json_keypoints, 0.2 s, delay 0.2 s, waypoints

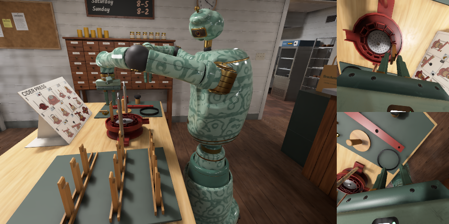R 420 -308 230, 0 1 -100, -59 -81 -1, 34. L 571 59 176, -1 1 -100, 99 17 0, 22. Base. Camera 271 875 442, 0 -93 -36, -100 -1 2
{"right": {"points": [419.9, -309.8, 350.0, 436.2, -286.8, 230.3, 404.2, -330.2, 229.7]}, "left": {"points": [571.3, 58.4, 295.7, 591.3, 62.7, 175.6, 550.0, 55.6, 175.8]}, "base": [0.0, 0.0, 0.000]}

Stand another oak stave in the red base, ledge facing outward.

{"right": {"points": [419.8, -309.8, 350.0, 436.2, -286.7, 230.3, 404.2, -330.2, 229.7]}, "left": {"points": [571.2, 71.7, 330.5, 593.7, 76.5, 210.5, 548.5, 68.7, 210.5]}, "base": [0.3, 0.2, 0.001]}
